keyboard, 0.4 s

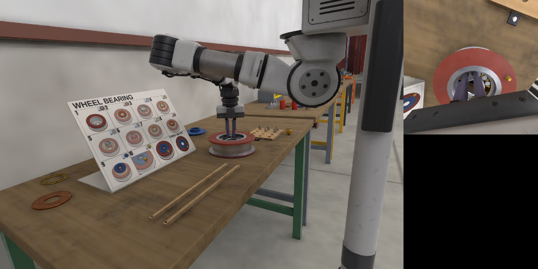R 105 260 967, -1 100 2, 100 1 -7, 13. Base. Camera 324, -2 25 97, 100 7 0

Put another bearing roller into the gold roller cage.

> f2 z14
